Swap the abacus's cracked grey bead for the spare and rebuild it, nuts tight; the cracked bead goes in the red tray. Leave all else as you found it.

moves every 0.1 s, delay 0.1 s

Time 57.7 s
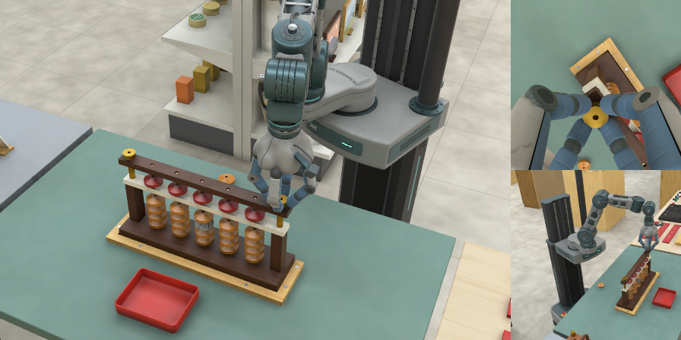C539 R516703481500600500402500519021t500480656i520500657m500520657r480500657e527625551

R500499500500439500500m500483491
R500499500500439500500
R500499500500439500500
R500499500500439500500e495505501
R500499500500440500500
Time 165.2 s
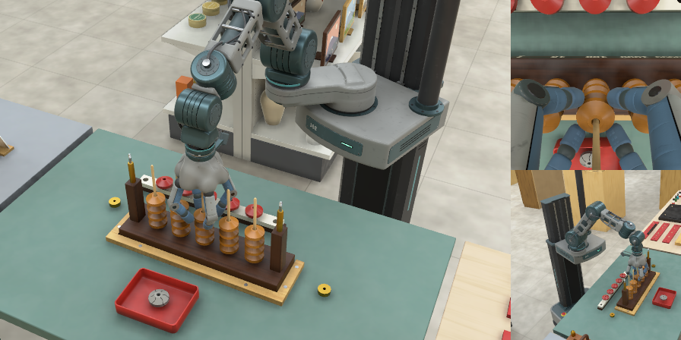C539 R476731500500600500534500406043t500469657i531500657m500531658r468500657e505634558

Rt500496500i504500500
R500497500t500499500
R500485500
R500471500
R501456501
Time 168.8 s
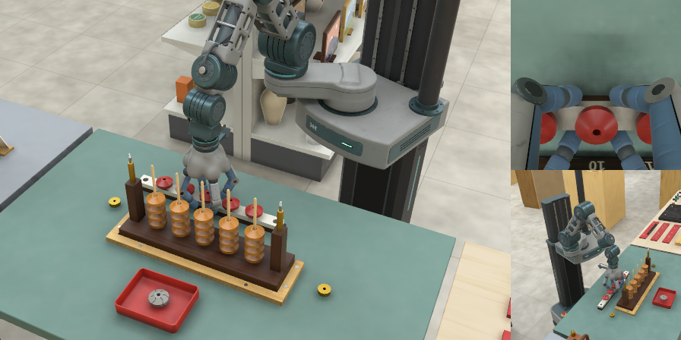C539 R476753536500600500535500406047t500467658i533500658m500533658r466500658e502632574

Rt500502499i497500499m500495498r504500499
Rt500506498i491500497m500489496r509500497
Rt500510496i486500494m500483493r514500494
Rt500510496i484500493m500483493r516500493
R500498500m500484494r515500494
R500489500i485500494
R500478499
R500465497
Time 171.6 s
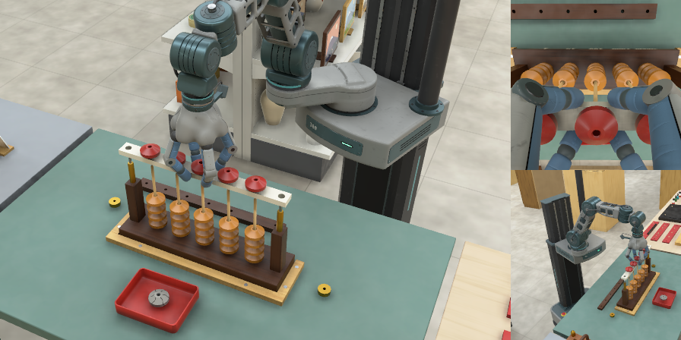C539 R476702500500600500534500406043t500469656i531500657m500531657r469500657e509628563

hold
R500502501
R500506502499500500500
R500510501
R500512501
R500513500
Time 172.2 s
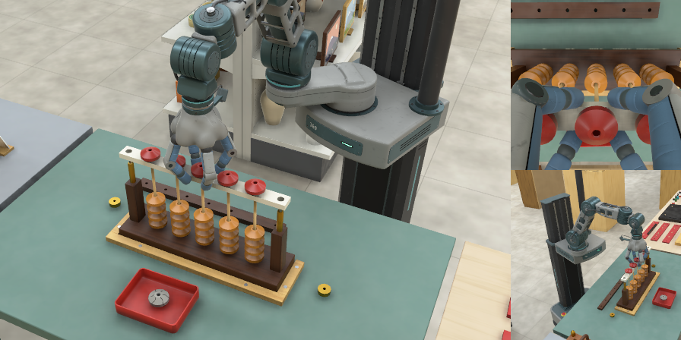C539 R476704500500600499534499406043t500469656i531500657m500531657r469500657e508628564

R500514500
R500516500
R500518500
R500521500
R500523501
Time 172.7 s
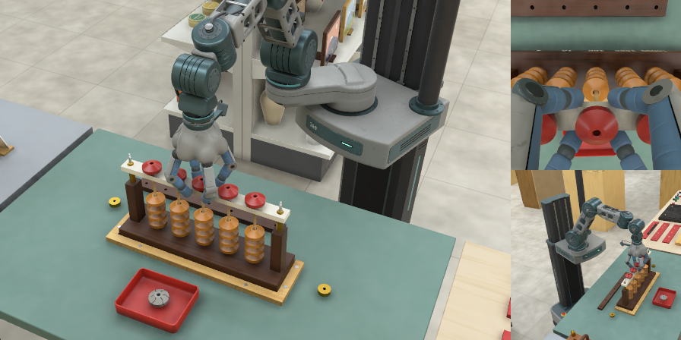C539 R476714500500600499534499406043t500469656i531500657m500531657r469500657e508629563

R500519500
R500514500
R500507500
hold
hold
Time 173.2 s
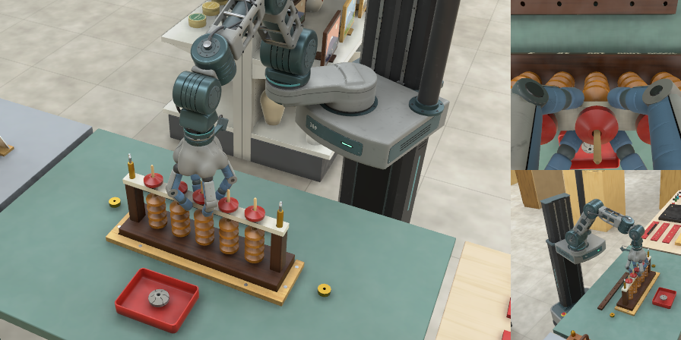C539 R476722500500600499534499406043t500469656i531500657m500531657r469500657e506631561

Rt500506498i488500496m501488496r511500496
Rt500502500i496500499m500496499r504500499
Rt500499500i501500500m500501500r499500500
Rt500497500i503500500m500503500r497500500
Rr497500500
hold
Rt500499500i501500500m500501500
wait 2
Rt500501500
R500498500
R500487500t500499500i502500500m500501500r499500500
R500473500t500499500
R500460500
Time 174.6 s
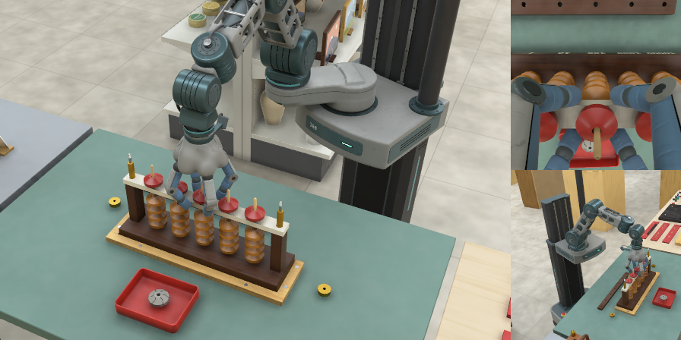C539 R476720500500600499534499406050t500466657i535500657m500535658r465500657e507630562

R500452502m500501500
R500454511t500499501
R500463524
R500482538
R500502546
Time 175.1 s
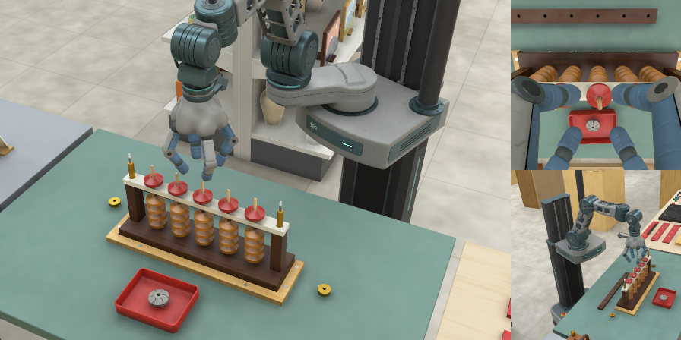C539 R476698505500600499534499406053t500464658i536500657m500536658r464500658e510625569

R500521545501500500500
R500534538r499500500
R500543530
R500548525e494504509
R500549521e492506503
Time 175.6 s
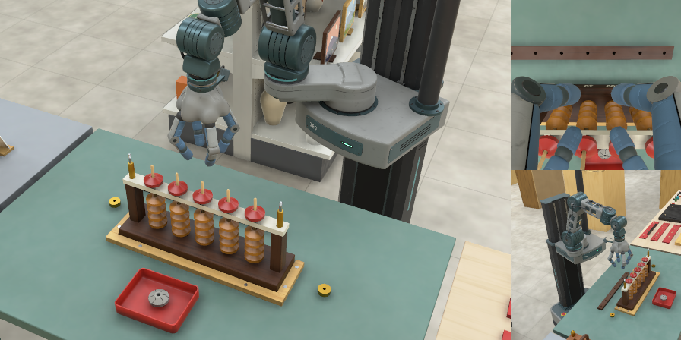C539 R477709526500600500534500406053t500464658i536500657m500536658r464500658e512621585

R500550519e491507498
R500550515
R500549512
R500540507
R500528503
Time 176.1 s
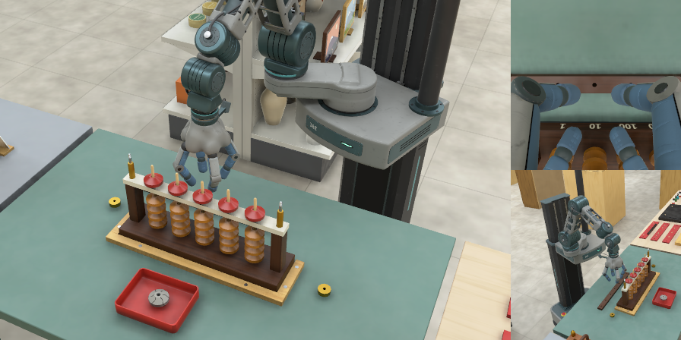C539 R477736535500600500534500406053t500464658i536500657m500536658r463500658e507626582

R500514500
R500505500
hold
hold
R500513501
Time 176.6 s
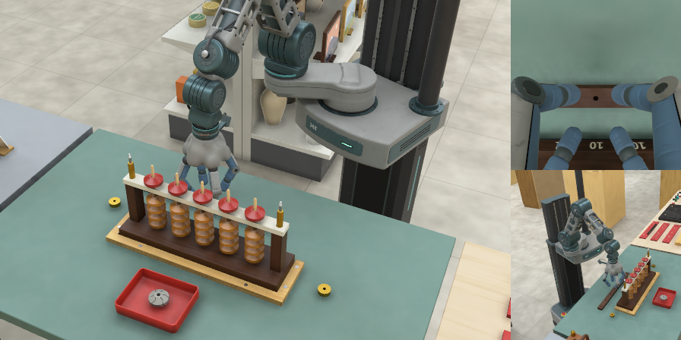C539 R477744535500600500534500406053t500464658i536500657m500536658r463500658e505628579

R500525501
R500527501
R500521500
R500512500500500500500
hold
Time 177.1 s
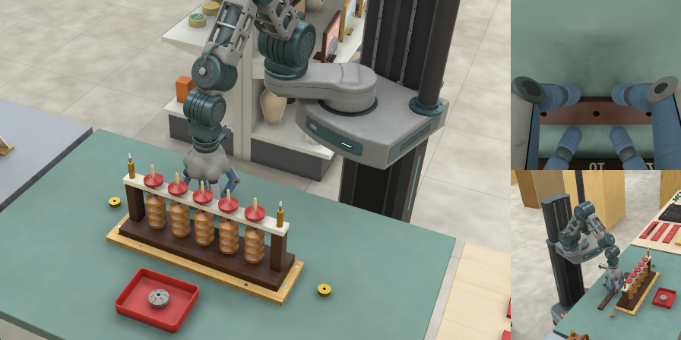C539 R477754536500600500534500406053t500464658i536500657m500536658r463500658e501632574

hold
hold
Rt500506500i495500500m500495500r505500500
hold
Rt500506500i495500500m500495500r505500500
Rt500500499i498500500m500499500r501500500
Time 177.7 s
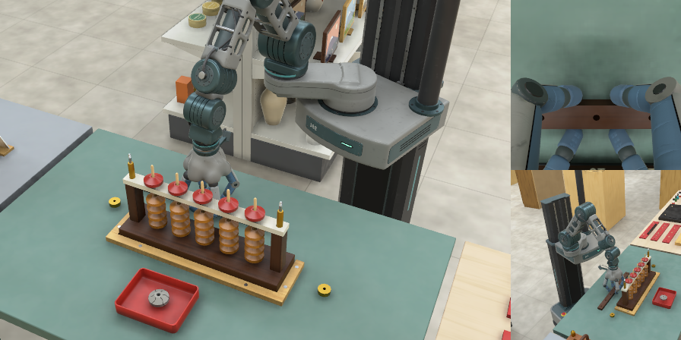C539 R477755536500600500534500406047t500468658i533500658m500534658r466500658e501633573

Rt500505498i494500498m500493498r506500498
Rt500509496i489500495m500487495r512500495
R500498500t500512496i484500494m500483494r517500494
R500490500m500484494r516500494
R500479500i486500495
R500467498m500485494
R500458494
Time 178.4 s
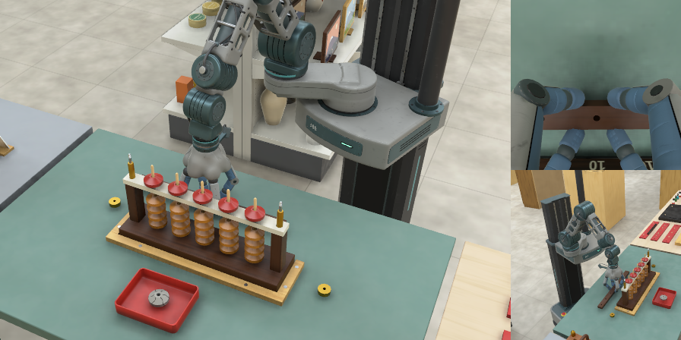C539 R477751536500600500534500406042t500470657i531500657m500531657r468500657e502631575

R500452490
R500450487
R500450485
R500450484
R500451483
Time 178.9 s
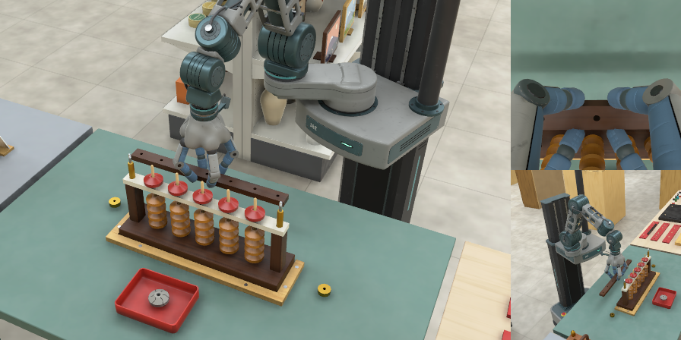C539 R477729531500600500534500406042t500470657i531500657m500531657r468500657e509623583

R500451482
R500453478
R500457472
R500468463e495507474
R500481456
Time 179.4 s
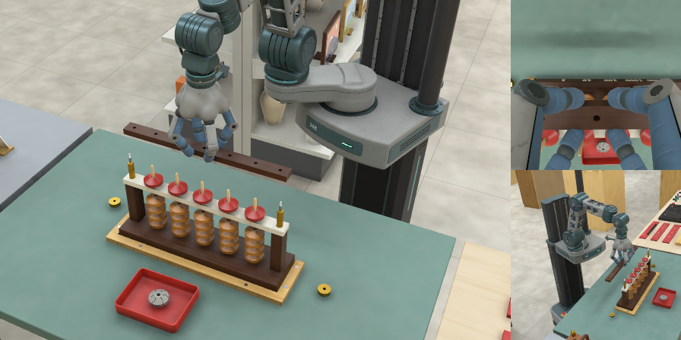C539 R477701520500600500534500406042t500470657i531500657m500531657r468500657e512622581

R500495457
R501506463
R500512477
R500512489
R500508497
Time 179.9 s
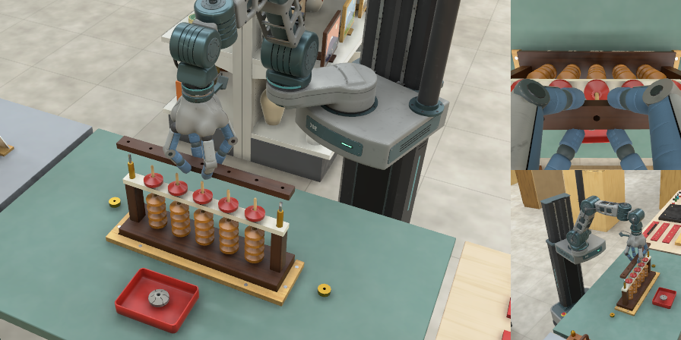C539 R477699500500600501534500406042t500470657i531500657m500531657r468500657e509627564

hold
hold
hold
R500501501
R500502501
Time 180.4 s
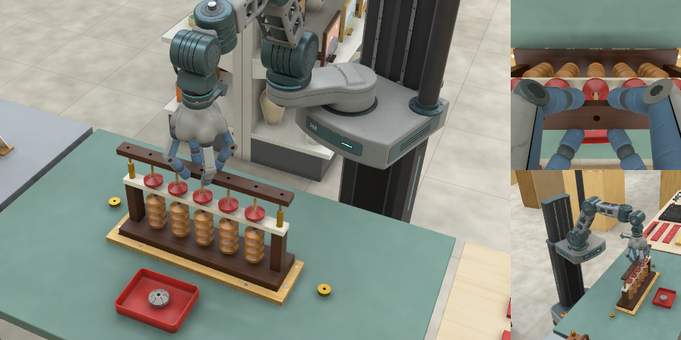C539 R476701500500600500534500406042t500470657i531500657m500531657r468500657e509628564

R500503501500501500500
R499504501
R499505500
R500505500
hold
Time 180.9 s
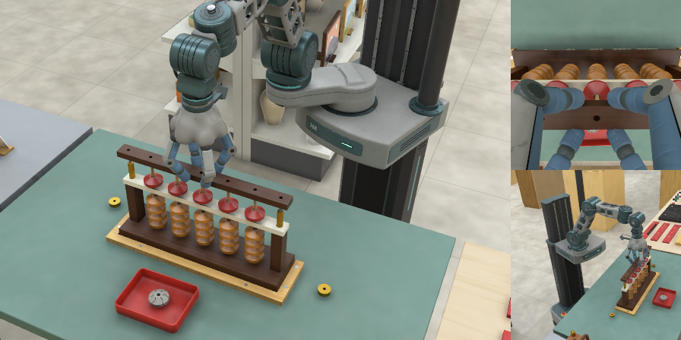C539 R476703500500600500533500406042t500470657i531500657m500531657r468500657e509628564

hold
R500500500
Rt500509497m499484494
hold
R500501500
R500502501499500500500
R500504501m499484494
R499504500m499484494
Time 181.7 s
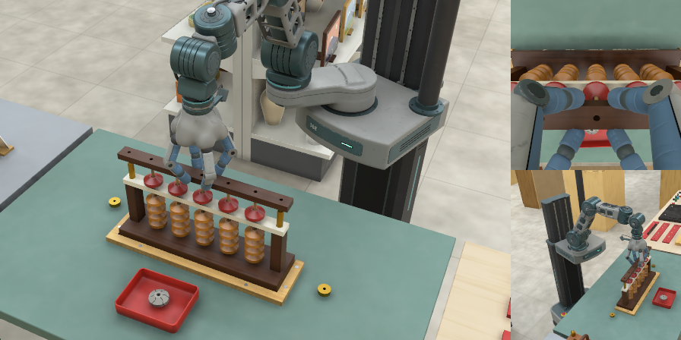C539 R476704500500600500533500406042t500470657i531500657m500531657r468500657e509628564

R500505500m499484494
R500505500m499484494
R500505500m499484494
R500505500m499484494
Rm499484494
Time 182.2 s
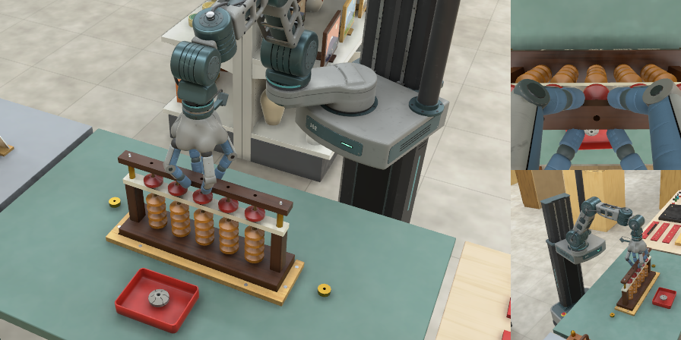C539 R476707500500600499533499406042t500470657i531500657m500531657r468500657e508628564

Rm499484494
Rm499484493
Rm499484493
R500500500t500507498i490500496m499488495r512500496
Rt500502499i497500499m500496499r504500499
Rt500499500i501500500m500501500r499500500
Rt500497500i503500500m500503500r497500500
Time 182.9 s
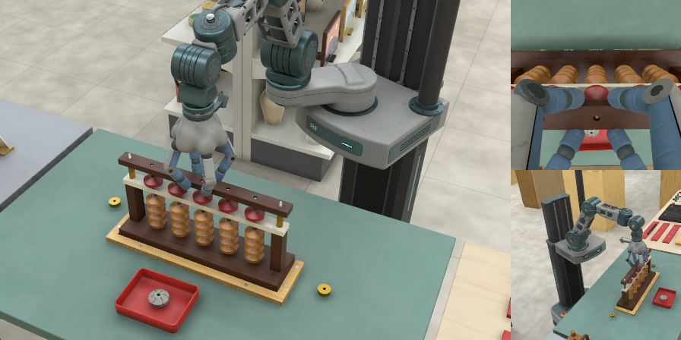C539 R476708500500600499533499406043t500470657i531500657m500532657r468500657e508628564

Rt500496500i504500500m500504500r496500500
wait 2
Rt500499500r500500499
R500498500t500499500r501500500
R500486500t500499500i501500500r500500501
R497474502t500499500r500500501
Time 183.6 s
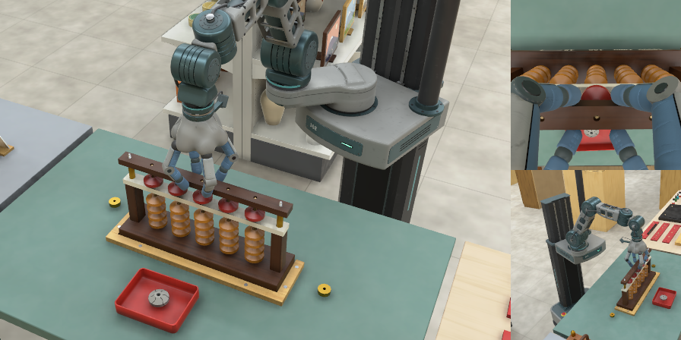C539 R476708500500600499533499406052t500465657i535500657m500536657r464500657e508628564

R485471510
R471475519
R460486526
R455496530
R453500530
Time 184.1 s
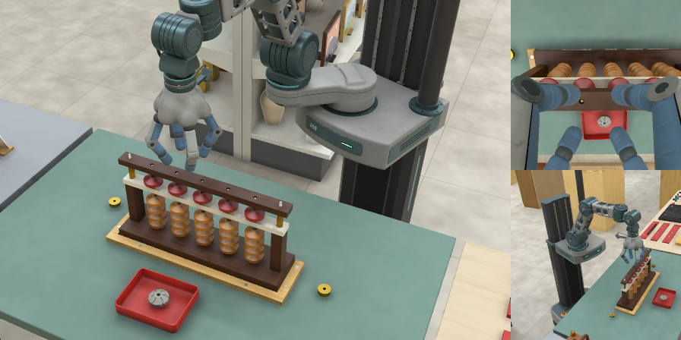C539 R466696507500600499533499406053t500464657i536500657m500536657r464500658e505627568

R453500531
R453500531
R453500531
R453502530
R454505529501499501500
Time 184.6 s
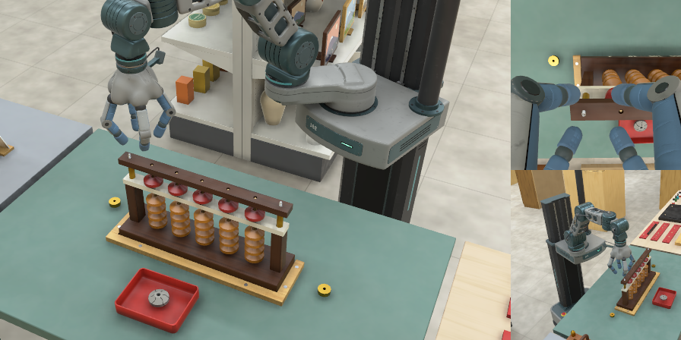C539 R441696524500600499533499406053t500464657i536500657m500536657r464500658e494631573

R458513528
R464524523
R476539515
R488551507e489513506
R496555502
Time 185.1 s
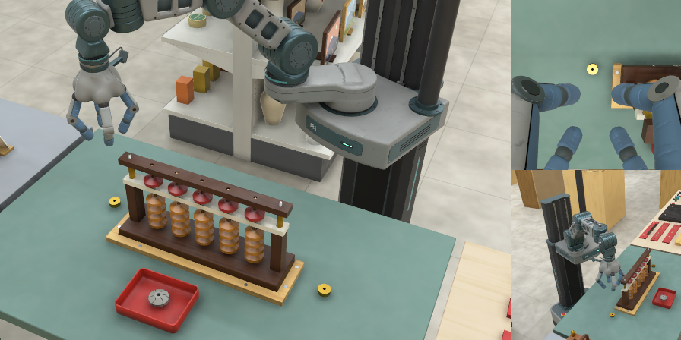C539 R421706537500600500534500406053t500464657i536500657m500536657r464500658e482639575

R499556501
R500556499
R501553499
R501543500
R501531500
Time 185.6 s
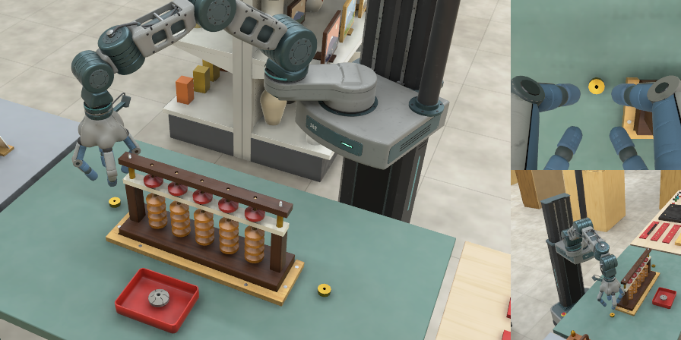C539 R420735537500600500534500406053t500464657i536500657m500536657r464500658e477647574

R501516500
hold
R500500500
hold
R500502499t500504500i496500500m500495500r506500499
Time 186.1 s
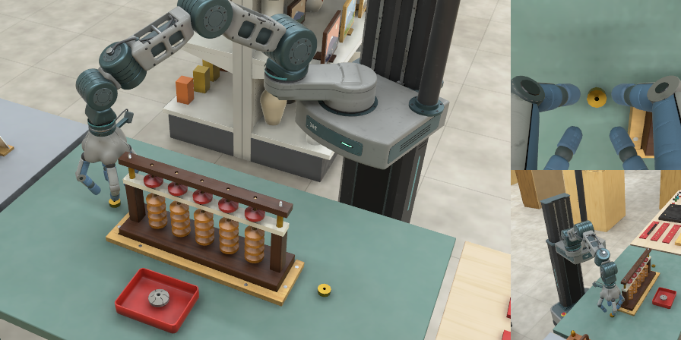C539 R420744538500600500534500406053t500464657i536500657m500536657r464500658e476650574

R500513500
R500524500t500504500m500495500
R500527500t500504500i496500500m500496500r503500500
R501522500t500502499m500497499r503500499
R500512500t500505498i492500497m500492497r508500497
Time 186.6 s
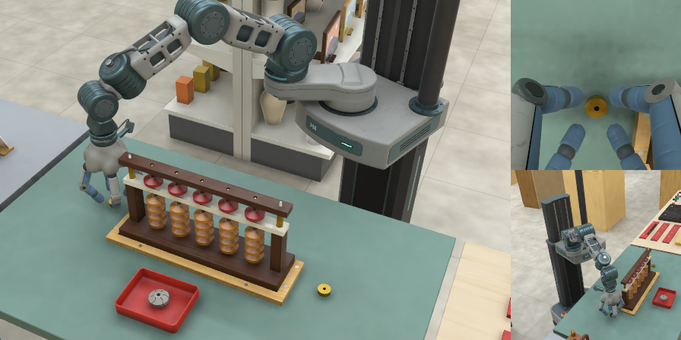C539 R420752537500600500534500406044t500468657i532500657m500531657r469500657e474654572

Rt500501499i498500499m500497499r502500499
Rt500504499i494500498m500493498r506500498
Rt500506498i491500497m500490496r509500497
Rt500501502i500500502m500499502r500500502
Rt500500502i501500502m500501502r499500502
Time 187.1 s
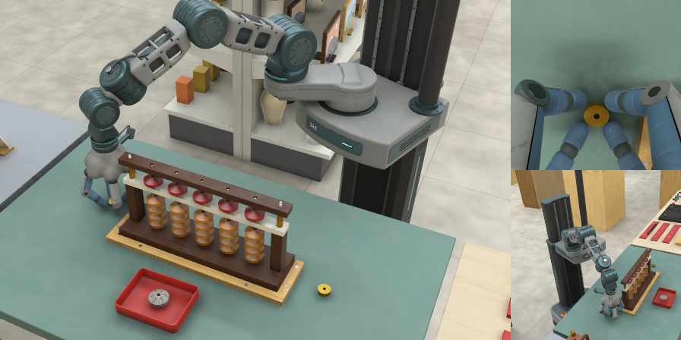C539 R420755537500600500534500406030t500474655i525500655m500523655r477500655e473655572

Rt500500502i502500503m500507503r498500503
Rt500503500i498500501r502500501
Rt500504500i497500501r503500501
Rt500504500i496500500r504500500
Rt500504500i496500500r504500500
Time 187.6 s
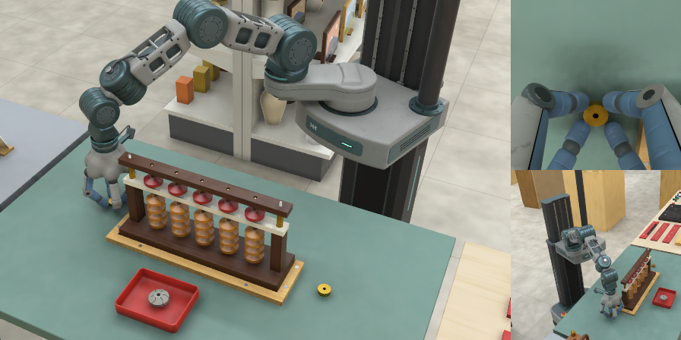C539 R420755537500600500534500406031t500477657i523500657m500527657r478500657e473655572

Rt500504500i495500500r505500500
Rt500501500i498500499m500498500r502500499
Rt500503499i493500497m500493498r506500497
Rt500506497i489500494m500489496r511500494
Rt500507496i488500494m500489495r512500494
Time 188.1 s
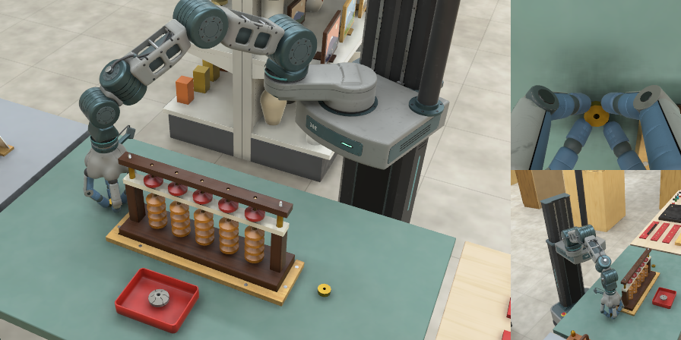C539 R420755537500600500534500406026t500479657i521500658m500524657r480500657e473655572

R501498500i488500494
R500487500t500505497m500495497
R500473500m500495498
R500459501
R501451501
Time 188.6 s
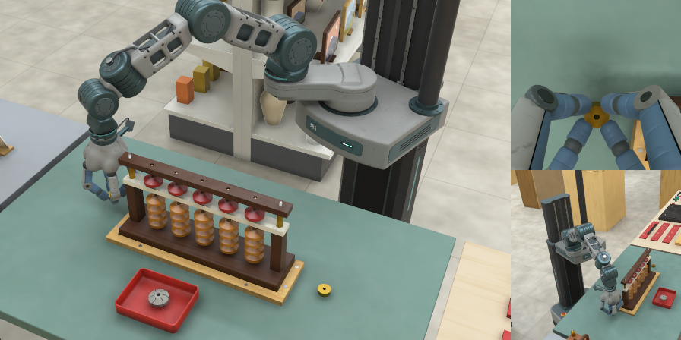C539 R420747537499600500534500406022t500480656i521500657m500521655r481500657e475652573

R500447500
R500447499500498499500
R500449499500487499500e506491506
R501451499500473500500
R502453498500462500500
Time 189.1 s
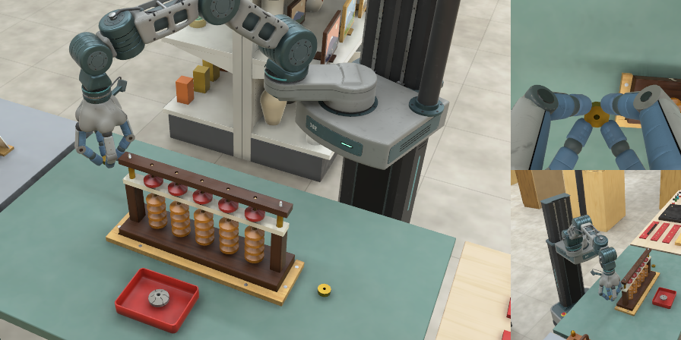C539 R420720537500600500546500411022t500480656i521500657m500521655r481500657e480643576

R505455495501455500500
R510459489501452499500
R515463483500452499500e503499495
R521474476500452500500
R526486471500452500500
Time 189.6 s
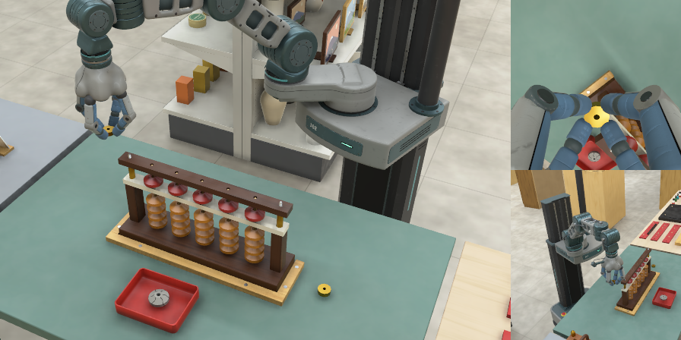C539 R424699533500600500594500466022t500480656i521500657m500521655r481500657e482640575

R528499469500454500500
R526506471500459500500
R517511483500471500500
R509514492500483499500
R504511497500492499500
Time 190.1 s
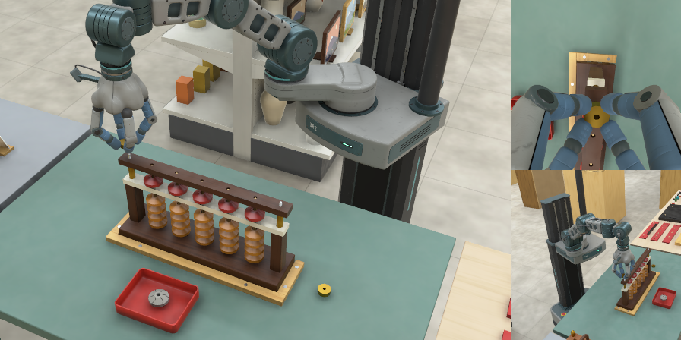C539 R436698519499600500592501540022t500480656i521500657m500521655r481500657e484643570

hold
hold
hold
R500501500
R500502500
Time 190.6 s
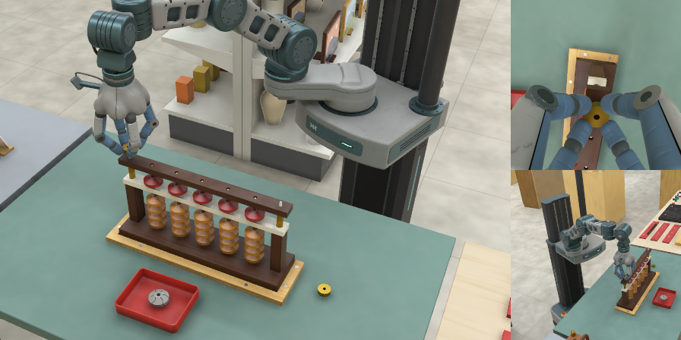C539 R437700518500600500589500546022t500480656i521500657m500521655r481500657e483644570

R500502500
R500502500
R500502500
R499503501
R500504500
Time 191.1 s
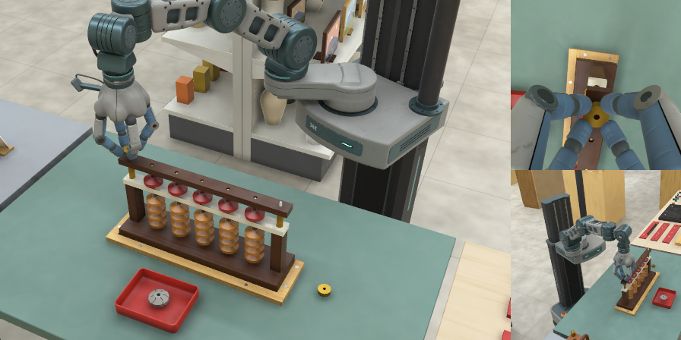C539 R437702518500600500589500546022t500480656i521500657m500521655r481500657e483645571

R500504500
Rt500504498i488499494r512499494
hold
hold
R500500500499523500500
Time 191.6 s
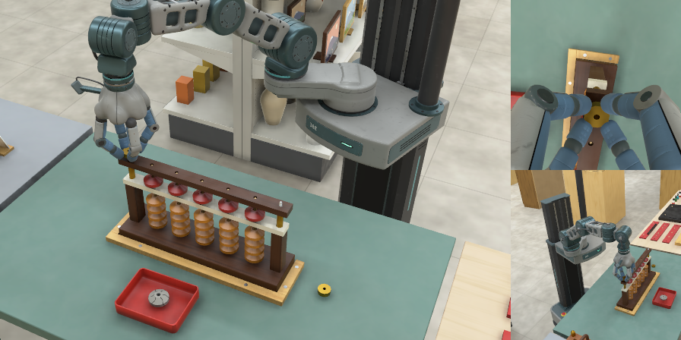C539 R437703518500600500589500546022t500480656i521500657m500521655r481500657e482647571

R500500500499546500500
R500499500500556500500
R500499500501557500500i488499494r511499494e510497496
R500499500500557500500i488499495r512499495e513488494
R500499500500557500500i488499495r511499495
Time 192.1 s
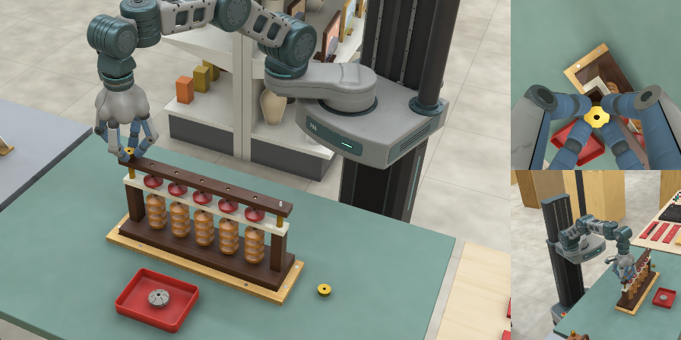C539 R437703518500600500593500464022t500480656i521500657m500521655r481500657e486645571

R500500500500557500500i488499495r512499495e503494498
R500500500500557500500i488499494r512499494
R500499500500557500500i488499494r512499494
R500500500500556500500i488498494r512499494
R500500500500556500500i488498494r512498494
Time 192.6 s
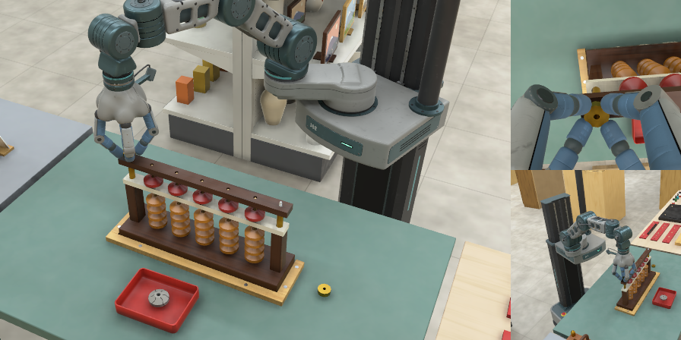C539 R437703519500600500515500401022t500480656i521500657m500521655r481500657e488641570

R500499500500557500500i488498495r512498495
R500499500500557500500i488498495r512498495
R500500500500557500500i488498494r512498494
R501500500500557500500i487498494r512498494
R500500500500557500500i488498494r512498494
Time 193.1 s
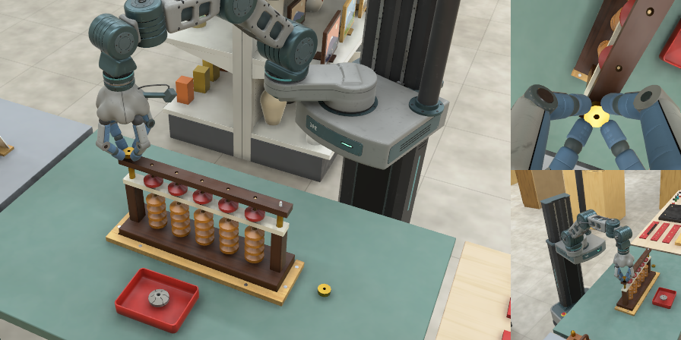C539 R437703519500600500423500437022t500480656i521500657m500521655r481500657e489639569

R500500499500557500500t500504499i488498494r512498494
R500500499500557500500i488498494r512498494
R500500499500557500500i488498495r512498494
R500500499499558500500i488498494r512498494
R500500500499558500500i488498495r512498494e500497501
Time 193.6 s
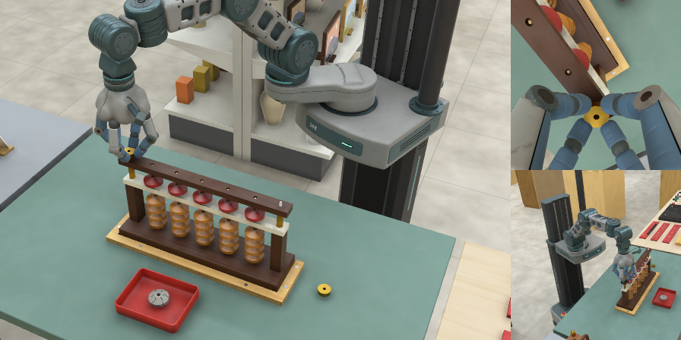C539 R437703519500600500406500535022t500480657i521500657m500521655r481500657e490637568

R500500500500557500500i488498495r512498494
R500500499500557500500i488498494r512498494
R500500499500557500500t500505498i488498494r512498494e501498499
R500500500500557500500i488498494r512498494
R499500500500557500500i488498494r512498494
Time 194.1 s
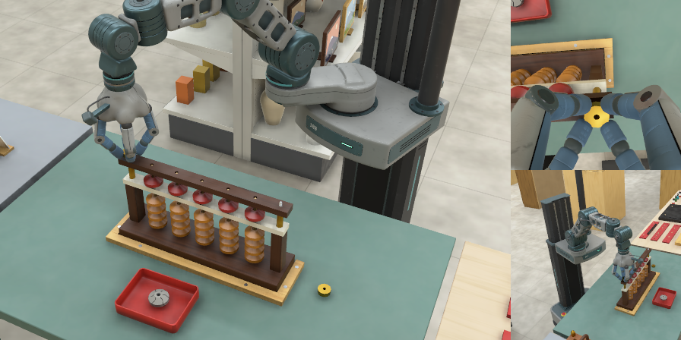C539 R437703518500600500484500599022t500480657i521500657m500521655r481500657e490636567

R500500500500558500500i488498494m500496498r512498494
R500500500500554500500i488498494r512498494
R500500500501534500500i488498494r512498494
Ri488498495r512498494
Ri488498494r512498494
